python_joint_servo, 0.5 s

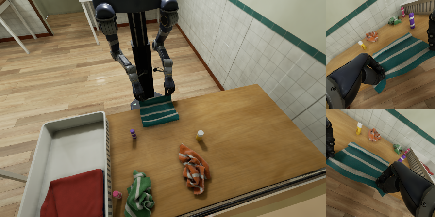R joints -2 -19 -16 110 -13 -44 24, 403 -83 868, 19 17 -97, 98 -1 19, 0, tips 13 40 124, 21 44 123, 3 54 126, -12 47 122, -28 49 110. L joints 30 -25 -33 111 -2 -42 -2, 403 98 869, 19 -18 -97, -98 0 -19, 0, tips 16 -39 124, 21 -53 126, 4 -53 124, -12 -47 121, -28 -49 109. Torso joints 670. Base. Camera 1154 -122 1733, -58 15 -80, 26 96 -1
right.servo_j([-0.037, -0.324, -0.286, 1.925, -0.231, -0.771, 0.412])
right.gripper.move(0.000)
right.move_thumb(0.013, 0.040, 0.124)
right.move_index(0.021, 0.044, 0.123)
right.move_middle(0.003, 0.054, 0.126)
right.move_ring(-0.012, 0.047, 0.122)
right.move_little(-0.028, 0.049, 0.110)
left.servo_j([0.527, -0.429, -0.584, 1.939, -0.032, -0.738, -0.037])
left.gripper.move(0.000)
left.move_thumb(0.016, -0.039, 0.124)
left.move_index(0.021, -0.053, 0.126)
left.move_middle(0.004, -0.053, 0.124)
left.move_ring(-0.012, -0.047, 0.121)
left.move_little(-0.028, -0.049, 0.109)
torso.move(0.670)
base.move(0.000, 0.000, 0.000)

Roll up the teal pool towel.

right.servo_j([-0.033, -0.142, -0.281, 1.992, -0.161, -0.957, 0.364])
right.move_thumb(0.019, 0.072, 0.108)
right.move_index(0.019, 0.031, 0.117)
right.move_middle(0.005, 0.043, 0.121)
left.servo_j([0.575, -0.211, -0.749, 2.001, -0.093, -0.940, 0.146])
left.move_thumb(0.020, -0.070, 0.109)
left.move_index(0.019, -0.032, 0.117)
left.move_middle(0.004, -0.046, 0.122)
left.move_little(-0.028, -0.049, 0.110)
